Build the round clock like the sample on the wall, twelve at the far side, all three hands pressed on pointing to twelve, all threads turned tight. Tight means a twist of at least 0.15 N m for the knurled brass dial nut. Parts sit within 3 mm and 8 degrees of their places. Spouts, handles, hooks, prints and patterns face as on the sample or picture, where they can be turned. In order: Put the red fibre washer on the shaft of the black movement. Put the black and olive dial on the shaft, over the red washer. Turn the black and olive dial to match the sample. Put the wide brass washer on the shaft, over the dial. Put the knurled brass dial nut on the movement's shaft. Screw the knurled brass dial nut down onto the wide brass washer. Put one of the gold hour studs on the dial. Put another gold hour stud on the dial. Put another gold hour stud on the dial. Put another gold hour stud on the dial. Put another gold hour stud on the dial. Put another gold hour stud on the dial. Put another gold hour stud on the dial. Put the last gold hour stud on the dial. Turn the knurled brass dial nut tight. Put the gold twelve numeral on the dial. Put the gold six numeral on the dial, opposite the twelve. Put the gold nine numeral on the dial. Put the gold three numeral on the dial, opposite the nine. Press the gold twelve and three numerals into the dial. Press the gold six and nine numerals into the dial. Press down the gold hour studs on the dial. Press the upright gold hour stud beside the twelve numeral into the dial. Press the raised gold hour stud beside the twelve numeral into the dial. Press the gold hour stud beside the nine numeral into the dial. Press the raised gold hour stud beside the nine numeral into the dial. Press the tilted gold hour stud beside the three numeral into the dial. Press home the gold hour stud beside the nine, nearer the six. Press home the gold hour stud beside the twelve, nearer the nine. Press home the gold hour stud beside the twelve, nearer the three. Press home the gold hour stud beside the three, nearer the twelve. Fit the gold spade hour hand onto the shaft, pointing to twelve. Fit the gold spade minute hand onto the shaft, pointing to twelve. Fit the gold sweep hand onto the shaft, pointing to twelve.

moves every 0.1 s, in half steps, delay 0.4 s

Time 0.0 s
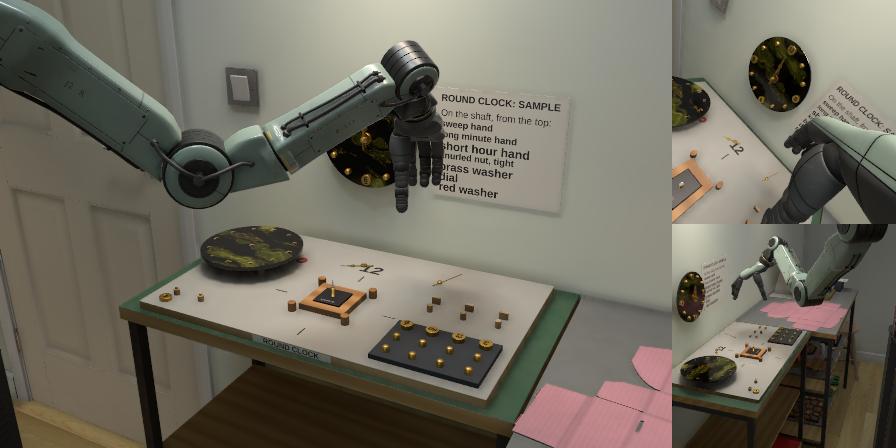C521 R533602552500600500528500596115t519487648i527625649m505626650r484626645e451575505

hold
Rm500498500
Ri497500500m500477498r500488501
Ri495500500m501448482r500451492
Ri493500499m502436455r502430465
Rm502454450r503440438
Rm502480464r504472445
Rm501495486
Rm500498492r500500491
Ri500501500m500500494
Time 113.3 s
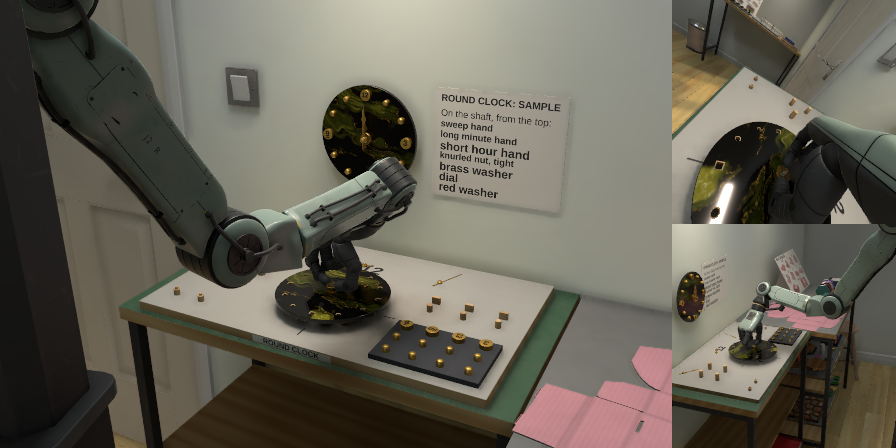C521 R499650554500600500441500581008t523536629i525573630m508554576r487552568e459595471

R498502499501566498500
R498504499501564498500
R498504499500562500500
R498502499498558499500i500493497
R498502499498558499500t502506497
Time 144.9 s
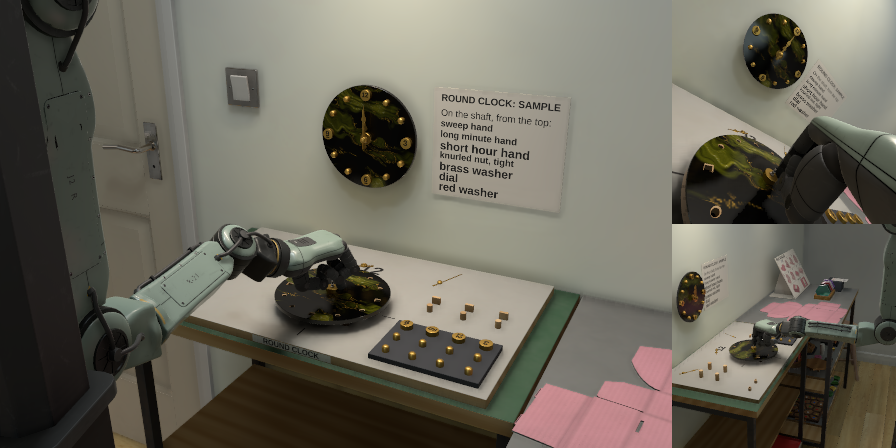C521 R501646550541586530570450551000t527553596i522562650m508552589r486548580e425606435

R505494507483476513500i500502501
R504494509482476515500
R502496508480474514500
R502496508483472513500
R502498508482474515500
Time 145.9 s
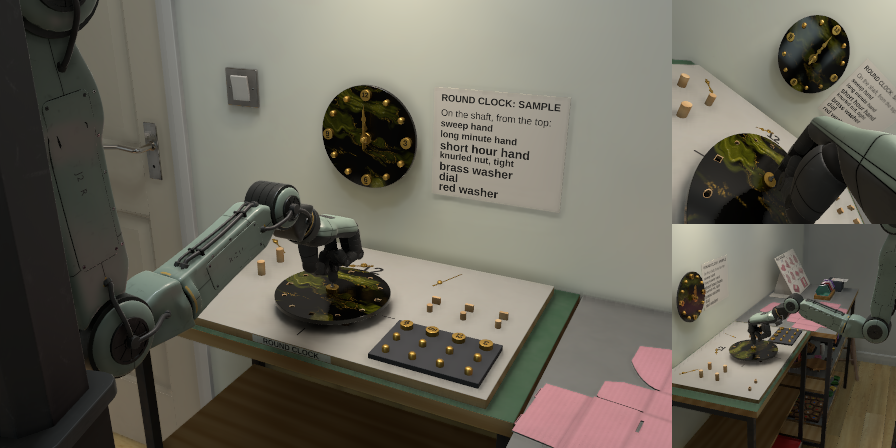C521 R499642552512599512549483586000t527553596i524557649m508552589r486548580e432606446

R501500505490488508500i499503501
R502500504493492505500i499502501
Ri499500500
Ri500498499
Ri500497499
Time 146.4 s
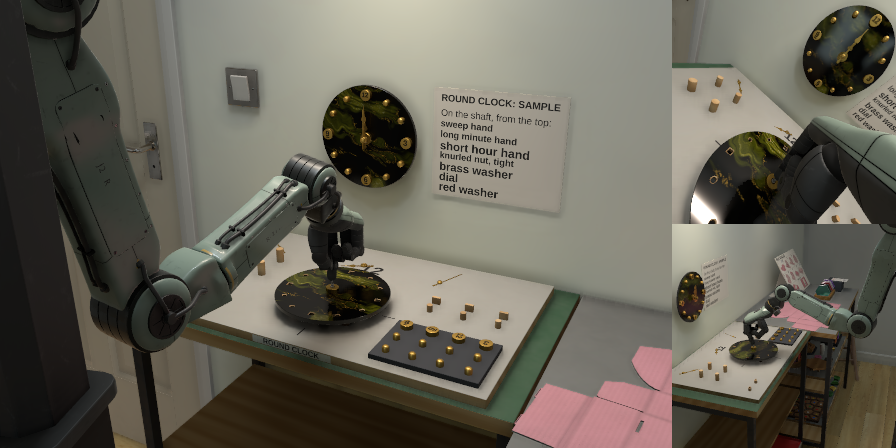C521 R499642553501600502534498594000t527553596i523559649m508552589r486548580e441604456

hold
Ri500501500
Rt500501508i499509503
Rt498492532i497530505
Rt495465550i497548503
Rt494444542i498551498
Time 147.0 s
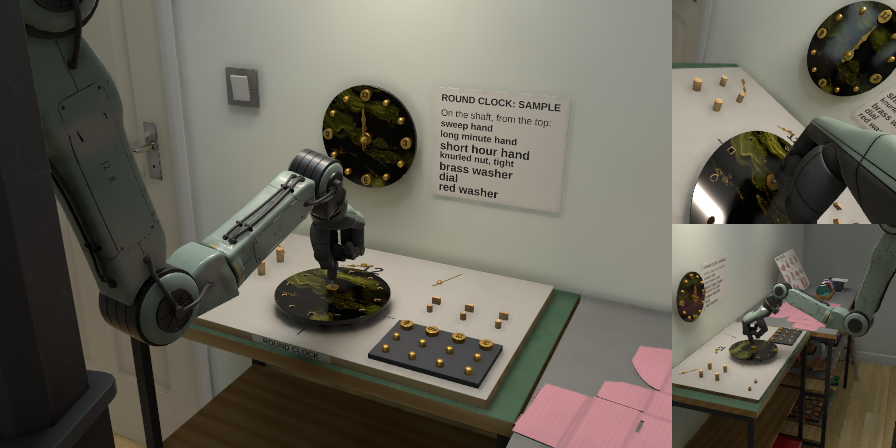C521 R499642553500600500533500595000t527553597i523558649m508552589r486548580e442603457

Rt495443519i500538495
Rt498467501i500520495
Rt499485497
hold
hold
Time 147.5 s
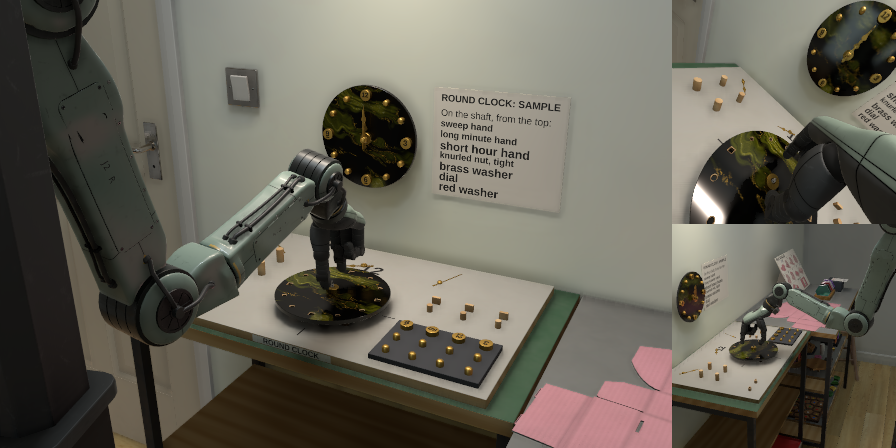C521 R499642553500600500533500594064t521502650i520618651m508552589r486548580e442603457

hold
hold
R500500500500492500500t500508501i500497500
R500500500500484500500t500511501i500494500
R500502500500478500500t500513501i500492500
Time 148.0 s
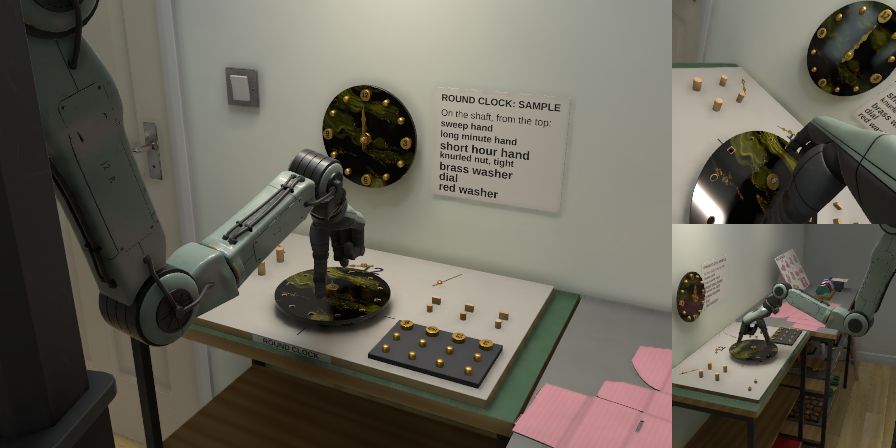C521 R499642553500600500533500594080t520487647i520621650m508552589r486548580e442603457

R500504500500472500500t499511500i499494499
R498504499499468502500t499511500i499493499
R499502502499466502500t500510499i500492500
R499504502500466500500t500510494i500490496
R500504500500466500500t501511486i500489490
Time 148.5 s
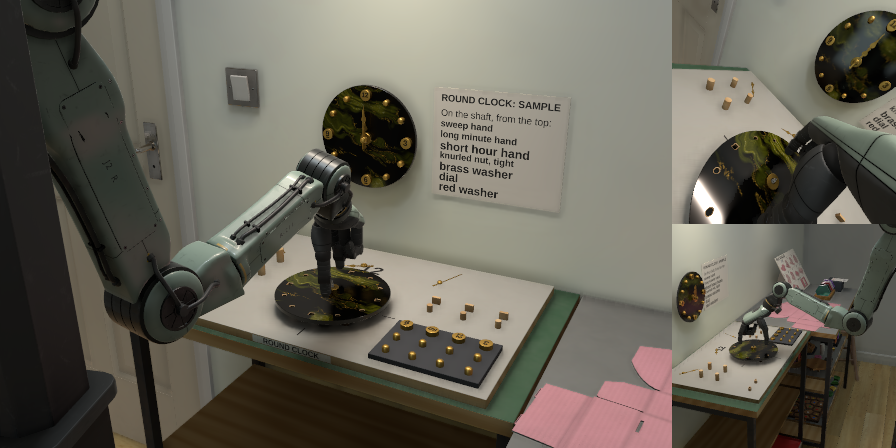C521 R499642553501600500517500599061t520501649i520611650m508552589r486548580e444603458

R500502500502466501500t502510483i502490485
R500502500502466501500i503491485
R500504500499466502500t501506493i502491490
R500504500497466501500t501508497i502491496
R499504502500468500500t501508498i501492499
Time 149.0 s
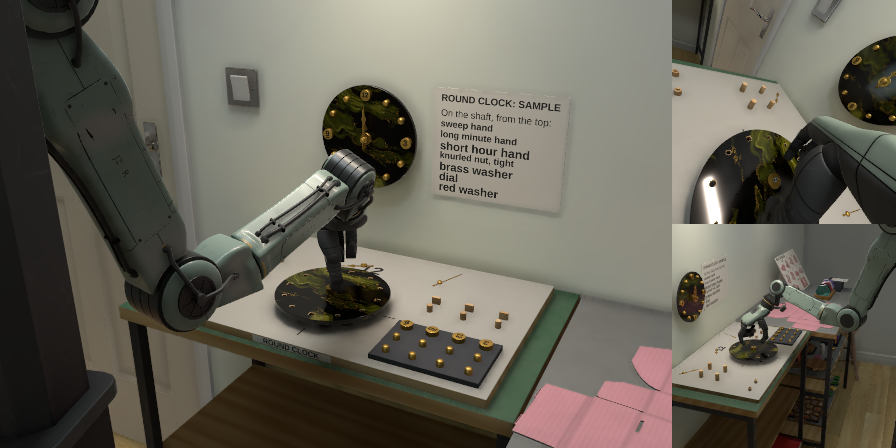C521 R499643553500600500484500599035t521519636i520594640m508552589r486548580e450600463

R499504502500468500500t500507499
R500502500500466500500t500499500i500497499m500500499r500500499
R500502500500466500500i500499500m499500500
R500504500499466502500t500501500
R500502500499468502500t500504500m500500501
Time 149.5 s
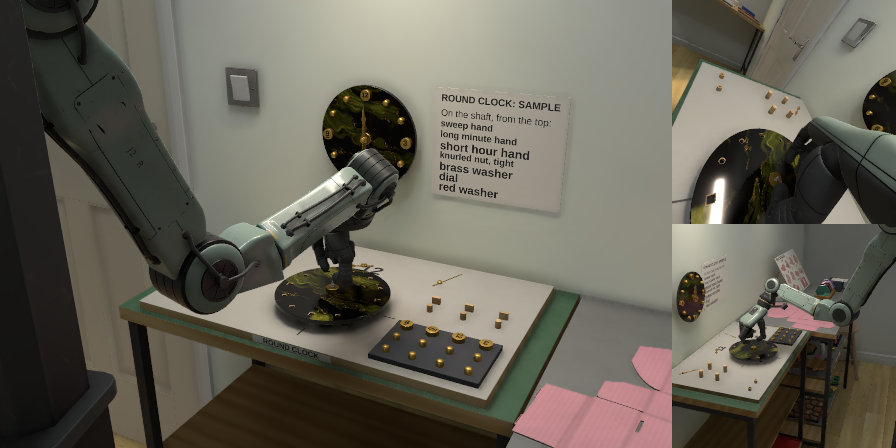C521 R498644554500600500454500589018t522530629i523581630m508552589r486548580e457597468

R500502500500472500500t500502499i500498499
R497502501500476500500t501507497i501492497m500500498r500500498
R499500502500482500500t500501500i500501500m500501500r500500501
R500500500500490500500i500503501r500500501
R500500500500496500500m500500501
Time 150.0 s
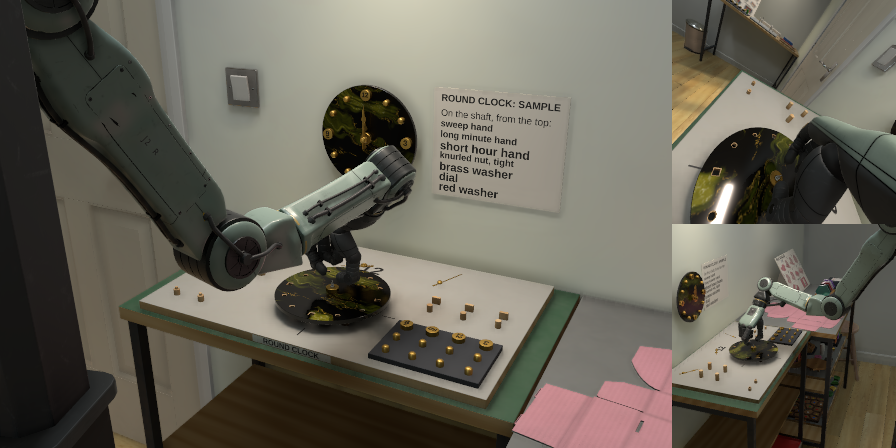C521 R498645554500600500429500570016t522531629i523580630m508552590r486548579e463592475

hold
hold
R500506500
R500512500
R500516500
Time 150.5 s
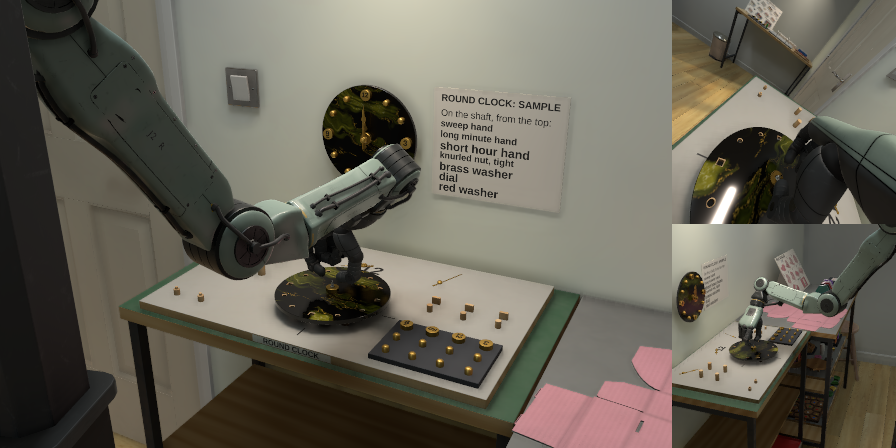C521 R498645554500600500422500563015t522532629i523580630m508552589r486548580e465590477

R500518500
R498518499
R498516499
R500512500
R500508500
hold
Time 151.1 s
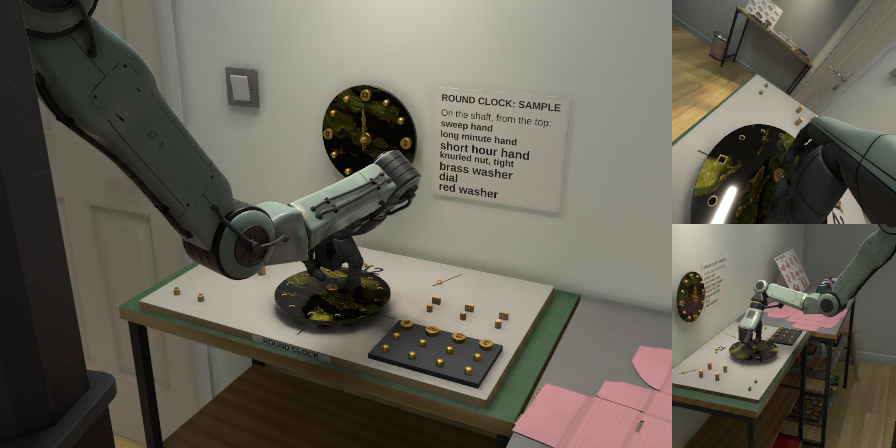C521 R498649554500600500422500563015t522532629i523580630m508552589r486548580e465590477

hold
hold
Rt500503500i500497500
Rt500505500i500495500
hold
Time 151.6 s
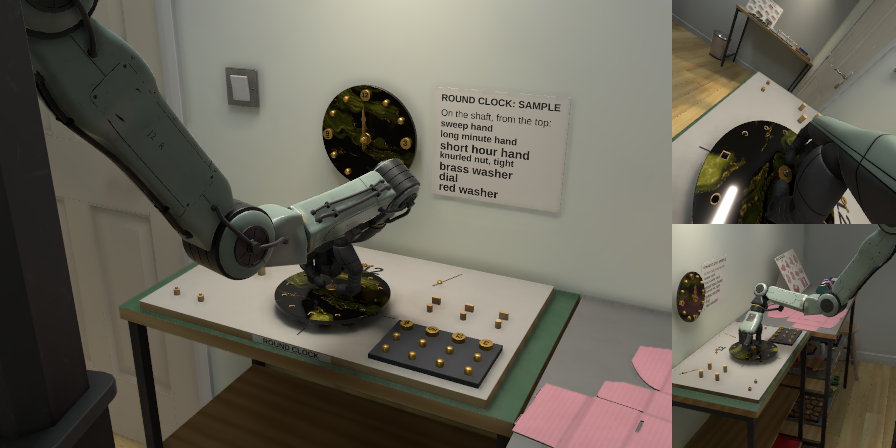C521 R498652554500600500423500563015t522532629i523580630m508552589r486548580e465590477

Rt500499500i500495500
Rt500498500i501495501
Ri500500501
Rt501506497i501496497m500500499r500500498
Rt502514495i502490494m500500496r500500496
Rt502518492i503485491
R500500500t501516493m500500496r500500496
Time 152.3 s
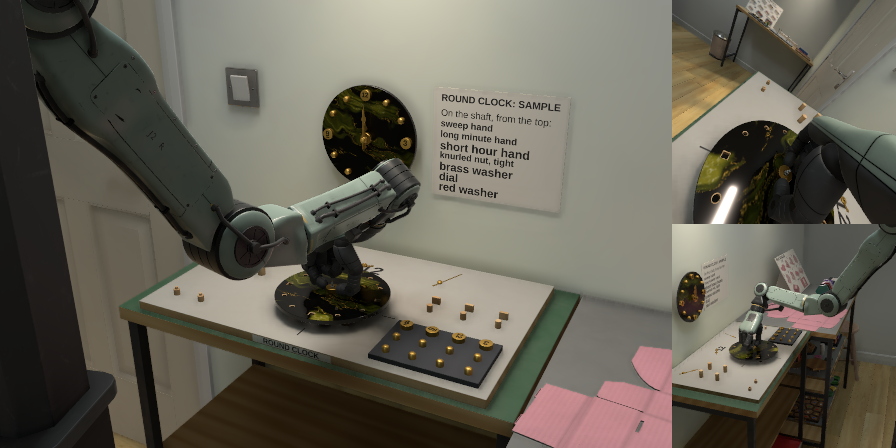C521 R498652554500600500423500563011t522533629i524574631m508552589r486548580e465590477

Rt501517493i502484492m500500496r500500497
Rm500500496r500500497
Rm500500496r500501497
Ri503483491m500500496r500501497
hold
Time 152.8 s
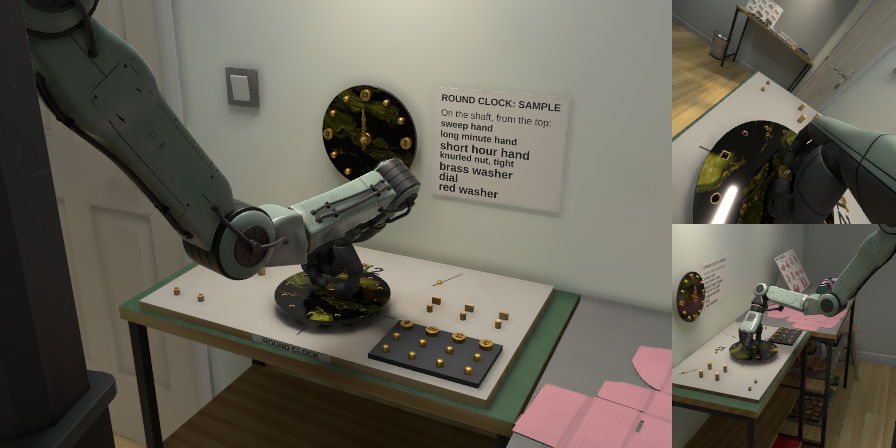C521 R498652554500600500423500563008t523536628i524574630m508552584r486549575e465590477

R500502500500504500500m500500497r500501497
R500502500500514500500
R502502501500530500500m500501498r500501498
R502502501500546500500
R503502499500554500500m500501499r500501499
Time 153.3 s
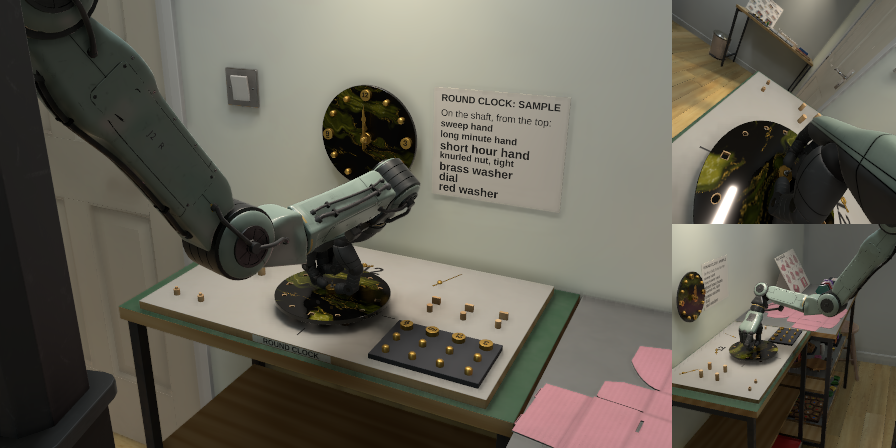C521 R498651554500600500423500564008t522536629i524573631m508552578r486550571e465591477

R503502499500556500500
R501502498500558500500
R501502498500558500500
R501502498500558500500
R501502498501558498500
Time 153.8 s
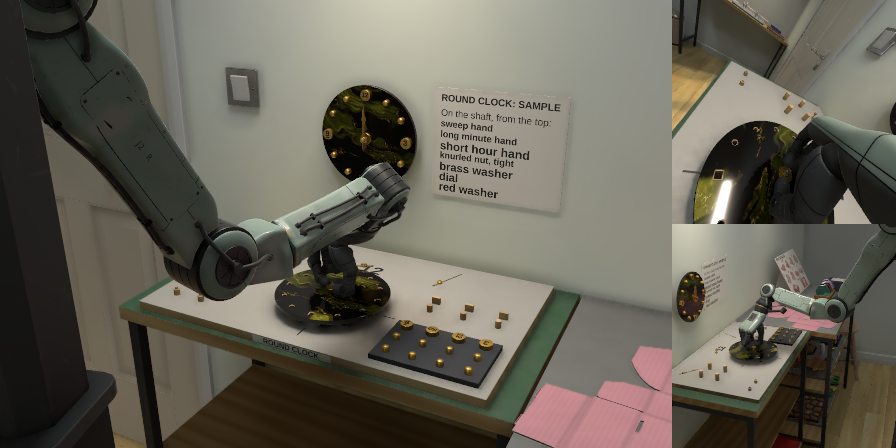C521 R498651554500600500455500589008t522536629i524574631m508554576r486551568e456597468

R501502498501558498500
R501502498500558500500
R501502498500552500500
R501500498501542498500
R501500498501530498500
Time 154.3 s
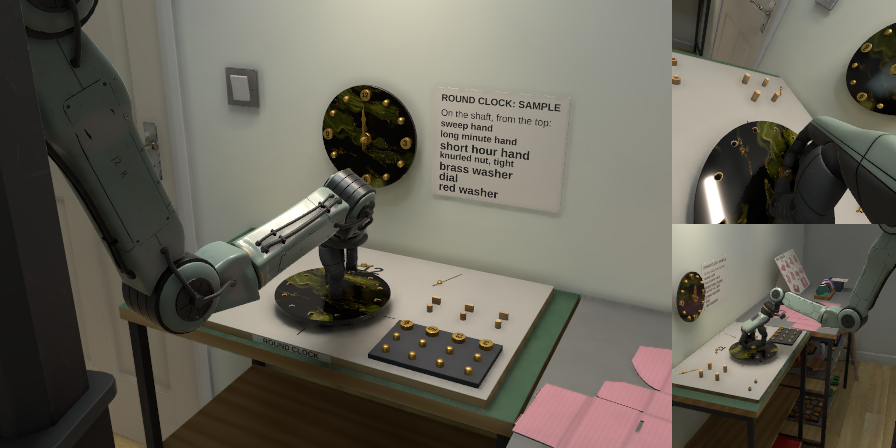C521 R499651553500600500503500600008t522536629i524574631m508554576r486551568e445602458

hold
hold
hold
R500502500500510500500
R501502498500524500500
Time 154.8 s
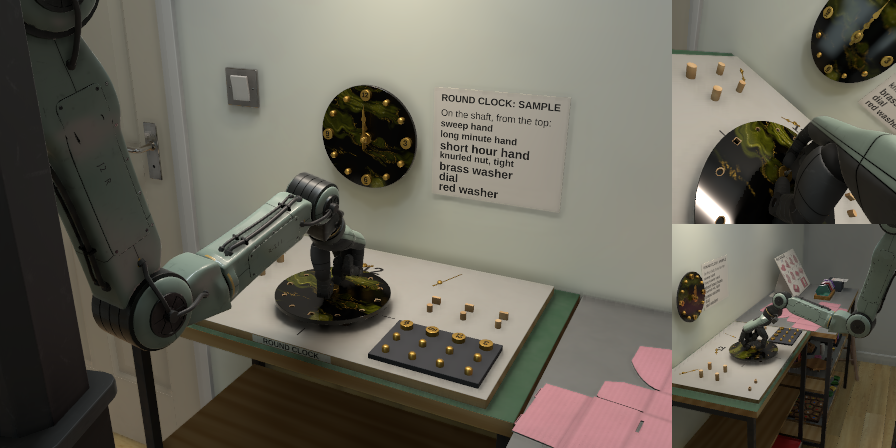C521 R499651553500600500541500591008t522536629i524574631m508554576r486551568e440604455

R499502497500540500500
R499502497500552500500
R499502497500556500500
R499502497498558499500
R499502497498554499500
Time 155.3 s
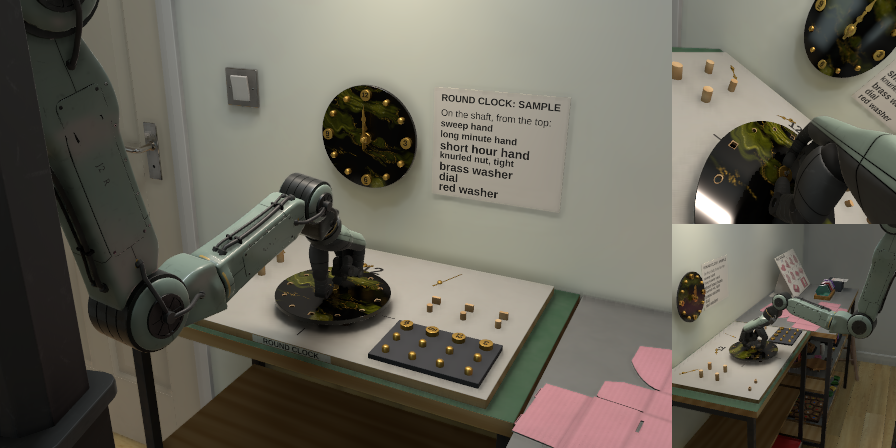C521 R499651553500600500552500585008t522536629i524574631m508554576r486551568e438604454

R498502499500544500500
R498500499500528500500
R498500499500512500500
hold
hold
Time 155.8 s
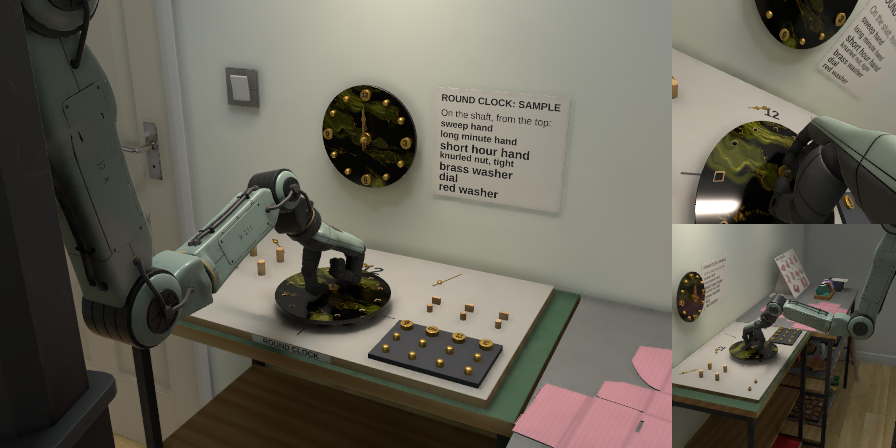C521 R499652553501600500587499549008t522536629i524574631m508554576r486551568e436604458

R498500499499510502500
R499500497499524502500
R499502497500542500500
R498502499500556500500
R497502498500562500500
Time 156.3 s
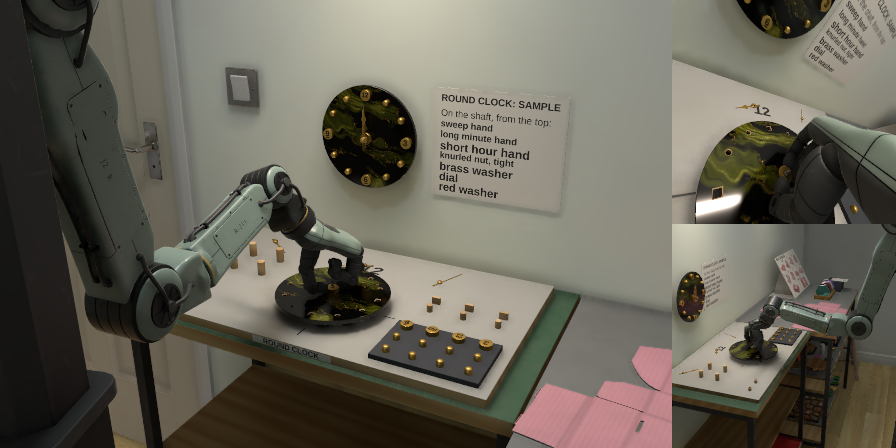C521 R499652553500600500592500539008t522536629i524574631m508554576r486551568e437603459

R497502498500562500500
R498502499499554502500
R498500499499540502500
R498500499497522501500
hold
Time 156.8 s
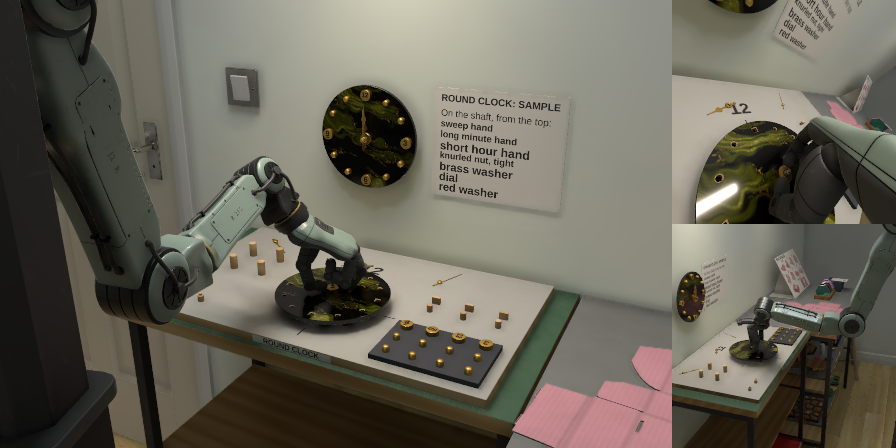C521 R499652552500600501600500494008t522536629i524574631m508554576r486551568e438600470

R498500499500500500500
hold
Rt501513494i503487493
Rt500504498i501495498
Rt500499500i500501500
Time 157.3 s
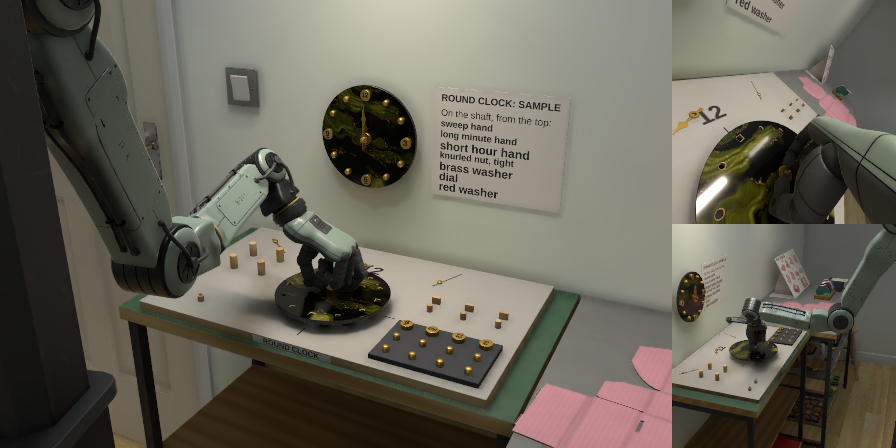C521 R499652552500600500595500469008t522536629i524574631m508554576r486551568e440598476

hold
Rt500499500
Rt500499500i500501500
Rt500496501i500503500
Rt500496500
Ri499502500m500500501r500500501
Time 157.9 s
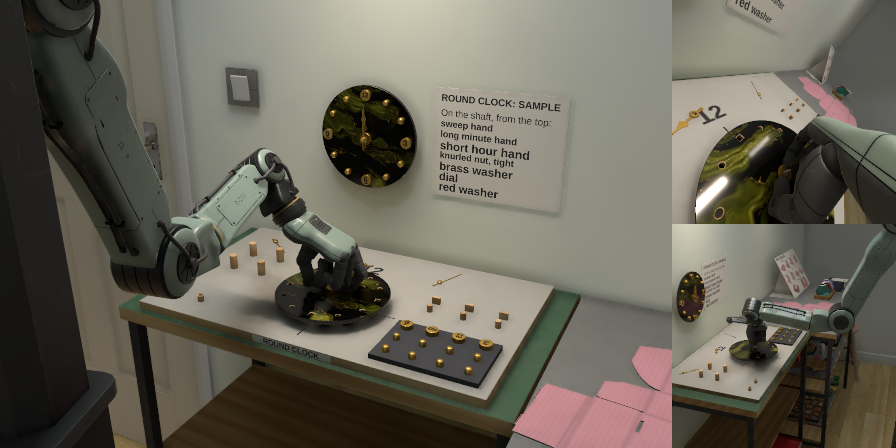C521 R498652552500600500595500469011t523535629i524576631m508554576r486551568e440598476

Rt500501499i500502499m500499506r500498505
Rt500502500m500500507r500499506
Ri500501500m500500507r500499506
R500500500m500500507r500499506
Rm500499506r500499505
Rr500499504
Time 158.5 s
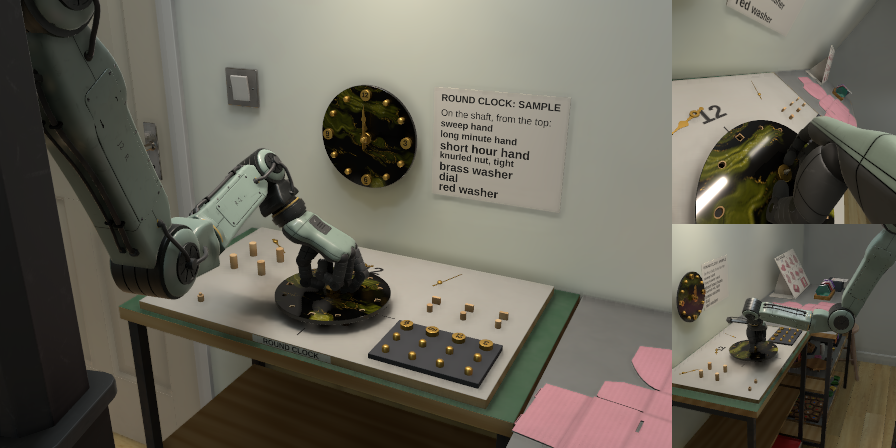C521 R498652552500600500595500469015t523532629i524579630m508553581r486550572e440598476

R500500500500498500500m500500502
R500500500500486500500
R500500500500468500500
R502500501500448500500
R503500499500432500500
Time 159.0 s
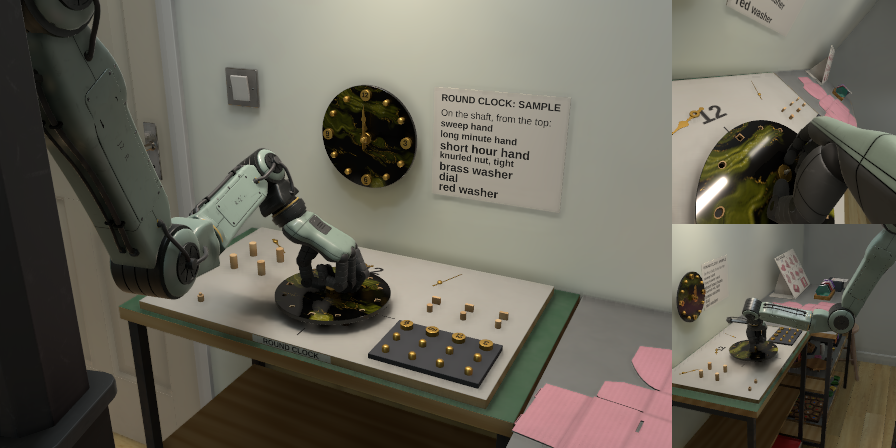C521 R498652552500600500595500469014t523533629i523580631m508552589r486549579e440598476

R501500498502428501500
R500500500503432499500
R502500501501434498500
R502500501500438500500
R502500501502442501500
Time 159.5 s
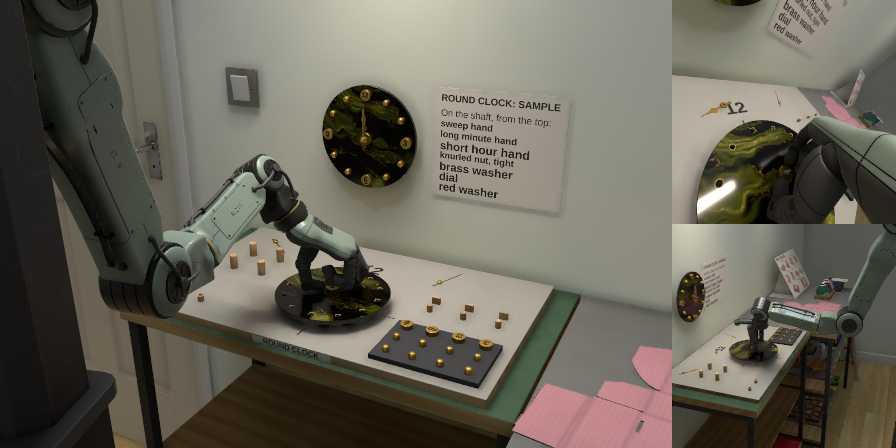C521 R499652552500600499599500513014t523533629i523580631m508553589r486548579e437602463

R502500501502442501500
R502500501502442501500
R500500500502444501500
R499500502502444501500
R501500503500444500500
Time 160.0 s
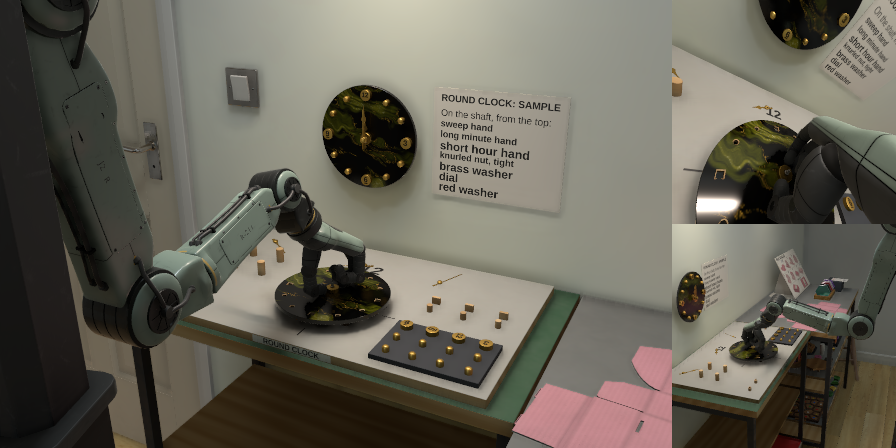C521 R499652553500600499571500571014t523533629i523580631m508553589r486548579e437604455

R502500501500442500500
R500500500500440500500
R500500500500436500500
R499500502499432502500
R499500502499428502500
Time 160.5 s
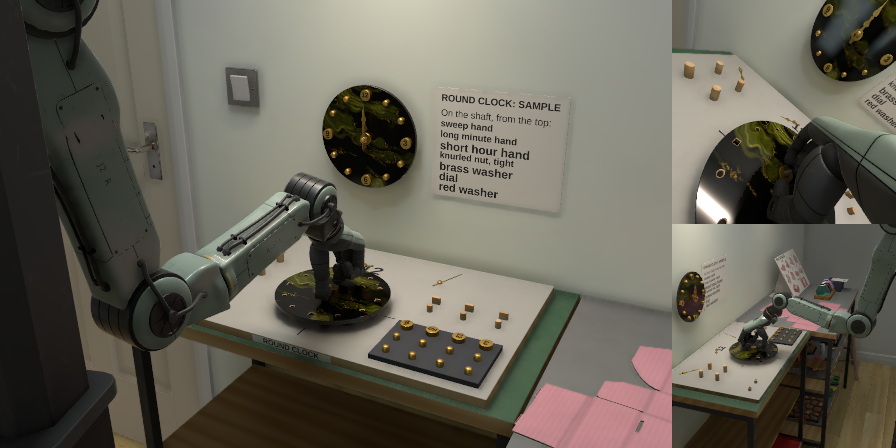C521 R499652553500600500529500596014t523533629i523580631m508553589r486548579e442603457

R501500503499424502500
R499500502499420502500
R498500499499426502500
R498498499499438502500t499501500
R500498500497460501500
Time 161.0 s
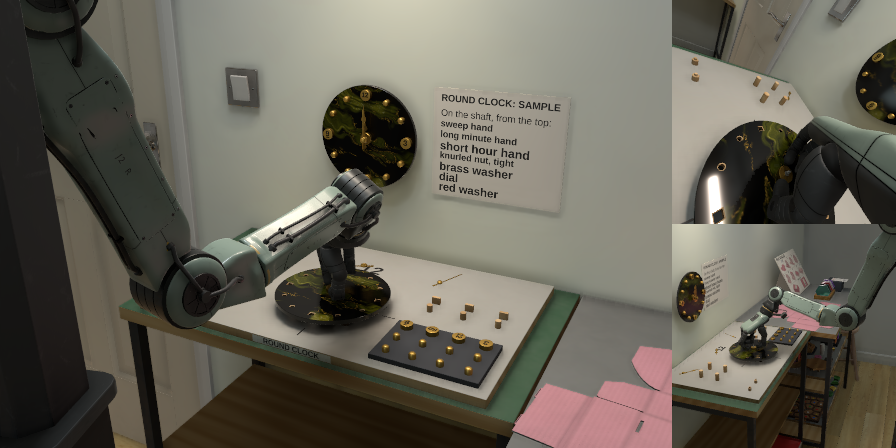C521 R498652553501600500466500594014t523533629i523580631m508553589r486548579e455598467

hold
R498500499500498500500
hold
Rt501500500i500499500
Ri500495500
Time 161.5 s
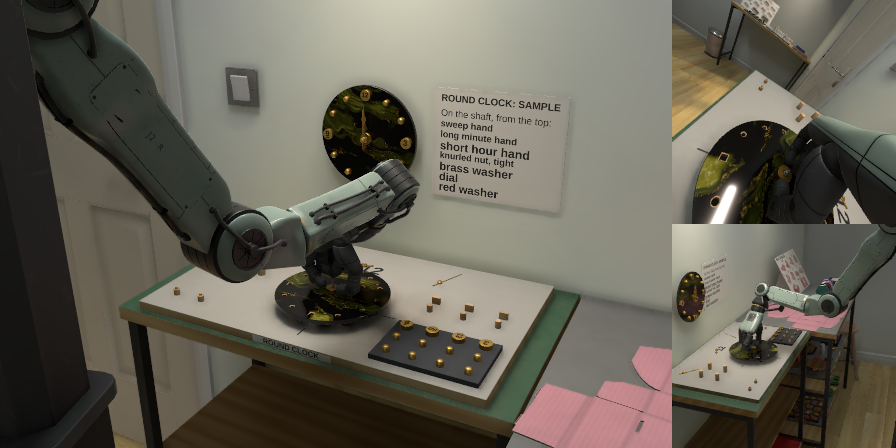C521 R498652554500600500422500563013t522534629i523580631m508553589r486548579e465590477

hold
Ri501494500
R500500500i501494500
Ri500499499
Rt500508497i501494496m500500498r500500499
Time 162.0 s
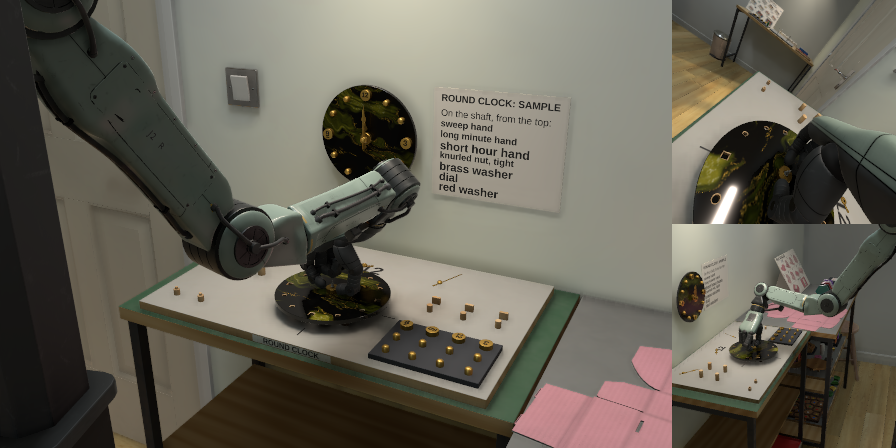C521 R498652554500600500422500563012t523533629i523576631m508553589r486548579e465590477

Rt501515494i502488493m500500496r500500496
Rt501518492i503484491
Ri503485492m500500496r500500496
Ri503484492m500500496r500500497
Rt501513495i502487494m500500496r500500497
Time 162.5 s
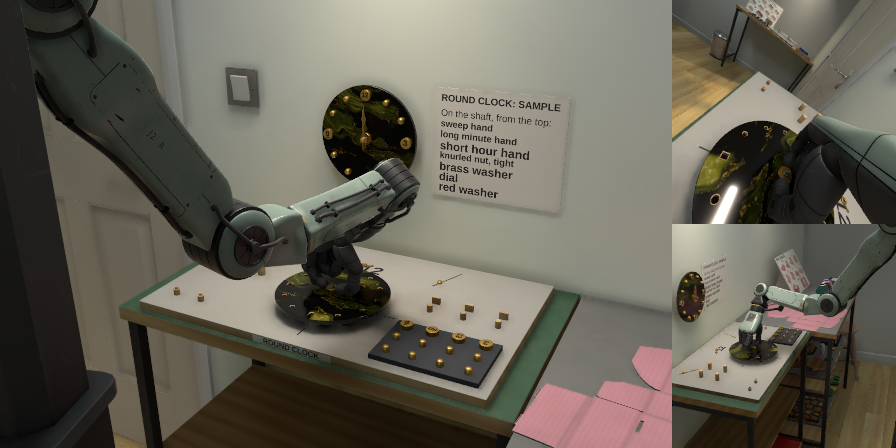C521 R498652554500600500422500563008t523535628i524573630m508553586r486549577e465590477

Rt501508497i502491497m500500496r500501497
Ri502492497m500500496r500501497
R500502500500506500500r500501497
R500502500500516500500i501492496m500500497r500501497
R500502500500532500500t501509496i501491496m500501497
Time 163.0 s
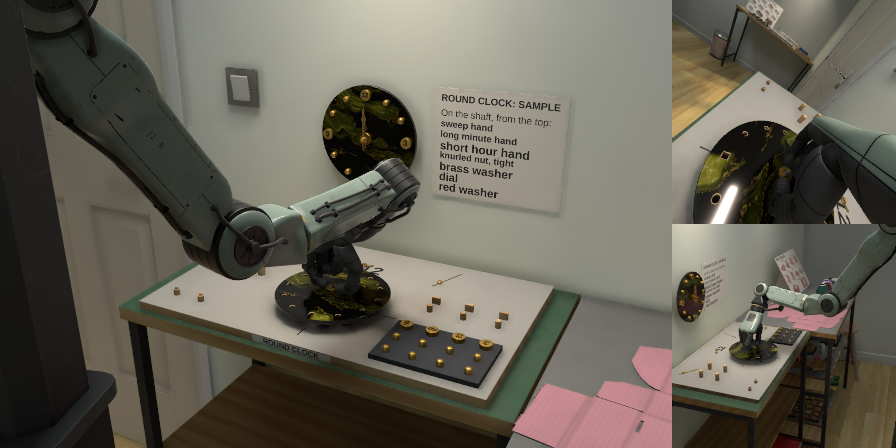C521 R498651554500600500423500563008t522536629i524573631m508553581r486549572e465590477

R500502500500548500500t501511495i501489494r500501498
R501502498500556500500t502513494i502487494r500501499
R501502498500558500500t502514494i502486493r500501499
R500502500500558500500t502516493i503484492
R501502498500558500500t503517492i504483491
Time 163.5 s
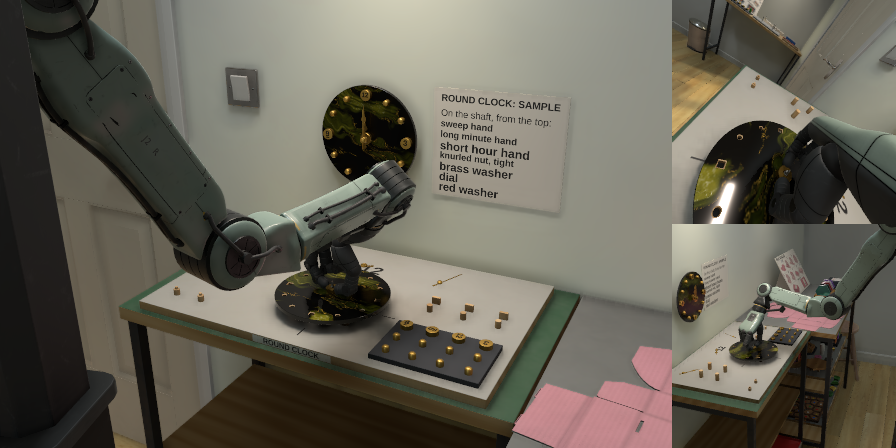C521 R498652554500600500439500579008t522536629i524573631m508554576r486551568e461594472

R501502498501558498500
R498502499501556498500i502483491
R497502498500556500500
R497502498500558500500
R501502498501552498500
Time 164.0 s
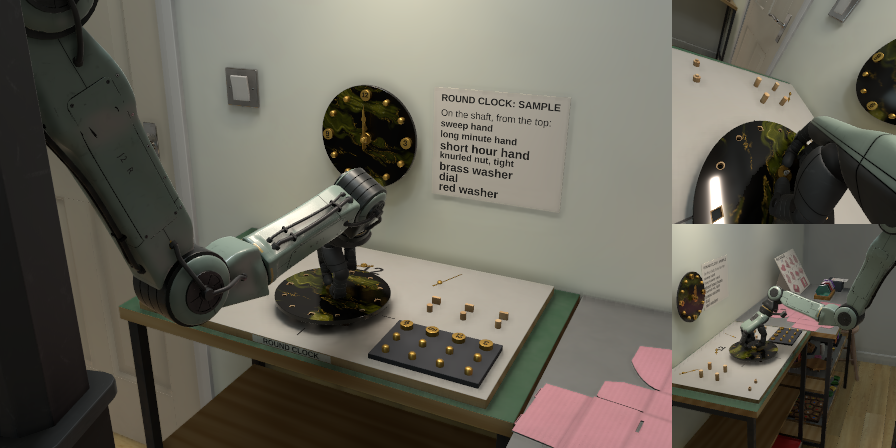C521 R499651554500600500489500599008t522536629i529572631m508554576r486551567e449601461

R501502498501540498500
R500502500501524498500
R500502500500510500500
hold
hold
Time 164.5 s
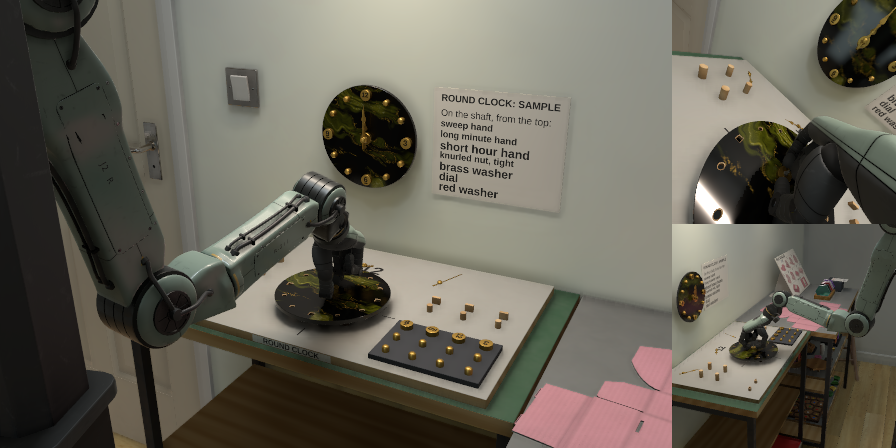C521 R499651553500600500537500593008t522536629i524573631m508554576r486551567e440604455

R498502499500510500500
R498502499500524500500
R499502497501540498500
R499502497501552498500
R499502497500558500500
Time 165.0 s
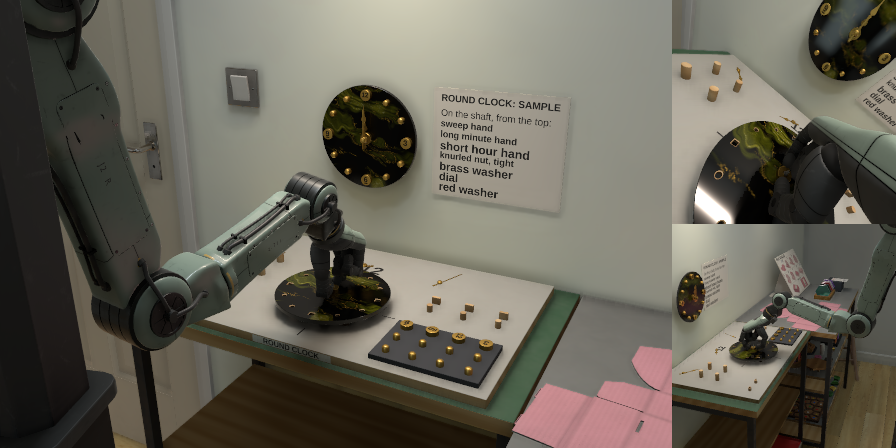C521 R499651553500600500544500590008t522536629i524573631m508554576r486551567e440604455

R498502499500558500500
R498502499498552499500
R498502499498544499500
R498502499500530500500
R498502499500514500500
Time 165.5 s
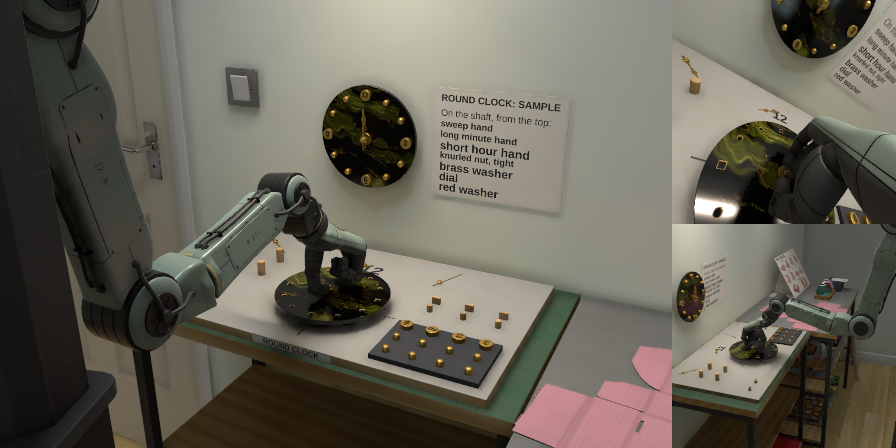C521 R499651553500600501580500560008t523536629i524573631m508554576r486551567e437604456

hold
hold
R498502499498510499500
R498502499500524500500
R498502499500540500500
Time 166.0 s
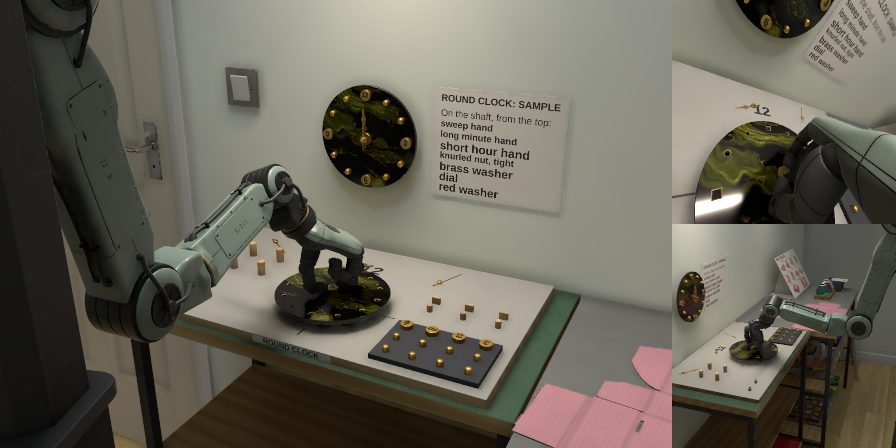C521 R499651553500600500592500540008t522536629i524573631m508554576r486551567e437603459

R498502499500556500500
R497502498500564500500
R497502498498562499500
R498502499498552499500
R498502499498542499500
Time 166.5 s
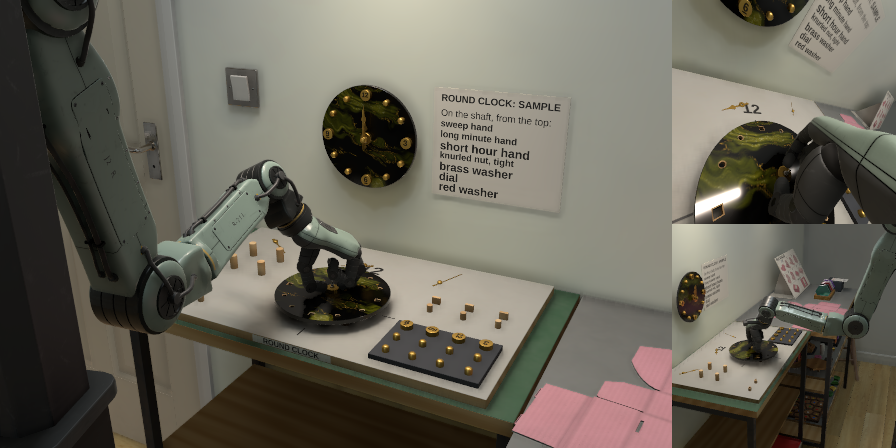C521 R499651552500600501599500512008t523536629i524573631m508554576r486551567e438602465

R498502499499524502500
hold
R498502499500500500500
hold
Rt502513494i503487493
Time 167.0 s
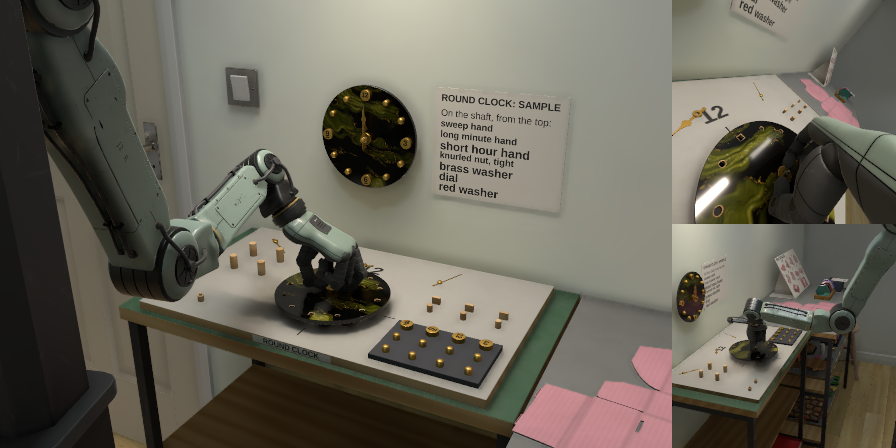C521 R498651552500600500595500469008t523536629i524573631m508554576r486551567e440598476

Rt501505498i501495498
Rt500499500i499500500
Ri499501500
Rt500498500
Ri500501500
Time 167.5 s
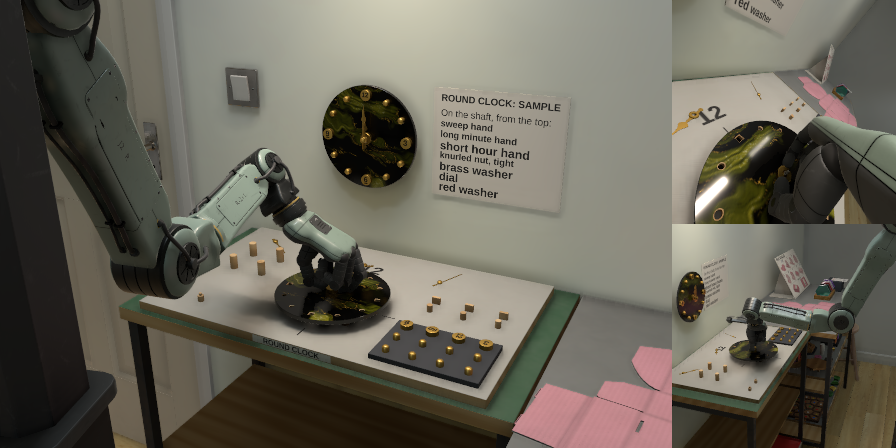C521 R498651552500600500595500469009t523536629i524574631m508554576r486551567e440598476

Rt500496500i500503499
Rt500495500i500504499
Rt500497500
Rt499501500i499503500m500499505r500498504
Rt499503500i499501500m500498508r500497507
Rt499503500m500499510r500498509
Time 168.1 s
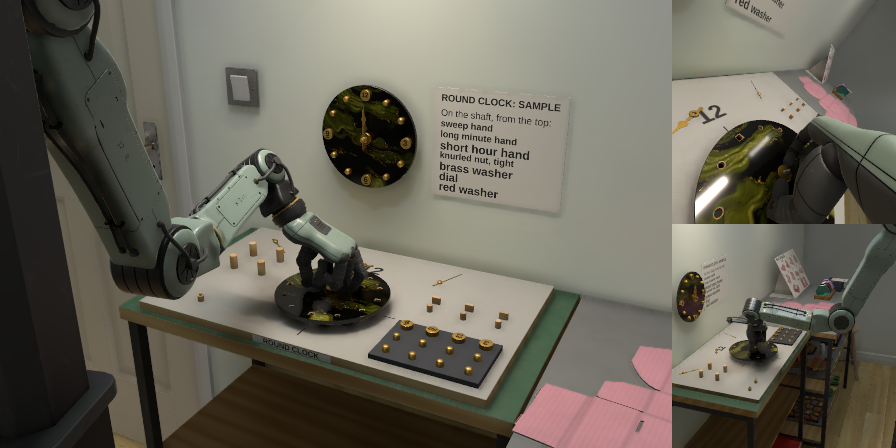C521 R498652552500600500595500469017t523530629i523578631m508554576r486551567e440598476

Rm500500508r500499507
Ri500499500m500501505r500500505
Rm500500503r500500503
R500498500500498500500m500500502
R500498500500484500500
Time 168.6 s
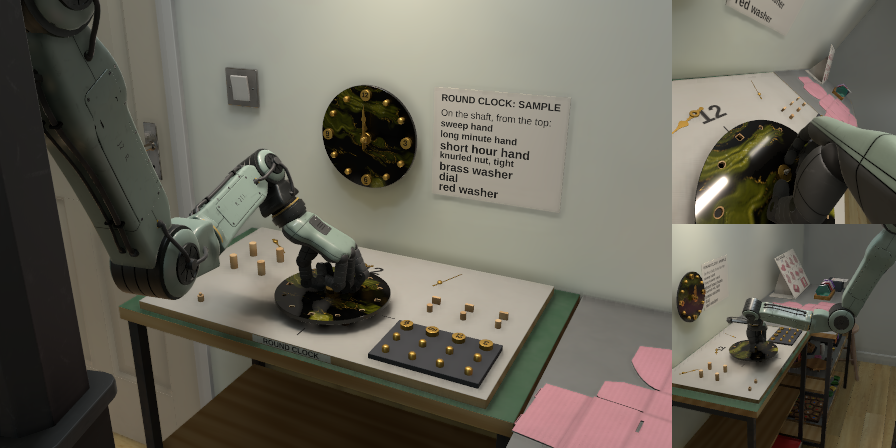C521 R498652552500600500595500469014t522533629i523580631m508552586r486549576e440598476

R502500501500468500500
R502502501500448500500
R501502498500432500500
R501500498500428500500
R502498501501432498500
